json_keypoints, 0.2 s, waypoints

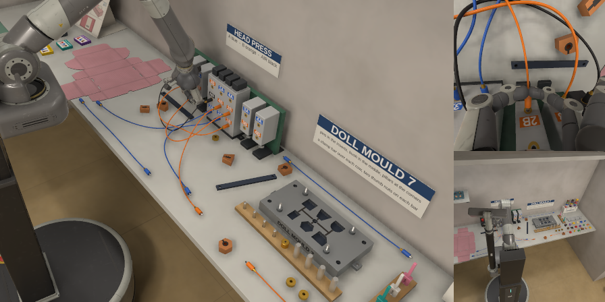R 662 98 82, 22 21 -95, -15 97 17, 0, tips 0 -13 158, 30 126 156, 0 8 161, -30 126 156. Base. Camera -28 -1224 1107, 42 62 -66, 86 -51 6
{"arm": {"points": [636.1, 73.0, 196.5, 664.0, 87.9, 80.3, 660.9, 107.4, 83.8], "thumb": [0.0, -13.0, 158.0], "index": [30.3, 126.3, 155.5], "middle": [0.0, 7.6, 160.7], "ring": [-30.3, 125.7, 155.8]}, "base": [0.0, 0.0, 0.000]}

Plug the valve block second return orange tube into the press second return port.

{"arm": {"points": [638.5, 73.8, 200.2, 666.7, 88.7, 84.0, 663.6, 108.1, 87.5], "thumb": [0.0, -2.0, 150.8], "index": [30.3, 126.7, 155.3], "middle": [0.0, -9.8, 149.4], "ring": [-30.3, 126.0, 155.5]}, "base": [0.1, 0.0, 0.000]}
